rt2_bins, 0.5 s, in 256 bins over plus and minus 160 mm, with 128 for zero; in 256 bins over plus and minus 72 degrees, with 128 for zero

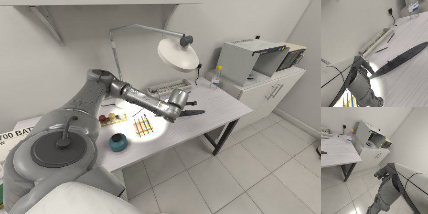R 603 -302 357, 0 0 -100, 100 0 0, 104, tips 9 -10 133, 25 112 135, 7 113 135, -11 113 131. L 597 287 104, 0 0 -100, -70 -72 0, 47, tips 12 -7 133, 16 -95 135, 7 -47 80, -11 -43 71. Base. Head 34 41. Camera 124 47 630, 62 43 -66, 57 -82 0

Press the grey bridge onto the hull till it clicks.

0 128 128 128 128 128 128 0 128 128 128 128 128 128 128 128 128 128 128 128 180 146 98 128 128 127 204 131 116 121 129 142 121 128 128 128 128 128 128 128 128 128 128 128
